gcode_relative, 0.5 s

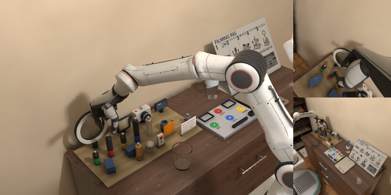R 715 289 964, -1 0 -100, 96 26 -1, 25, tips 21 34 177, 22 99 178, 9 62 105, -14 57 94, -30 56 85. Base. Camera -320 829 1862, 67 -49 -55, -62 -78 -7

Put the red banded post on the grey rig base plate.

G91 G1 X0.3 Y0.3 Z-9.2 A0.0 B0.0 C0.0 S25.3
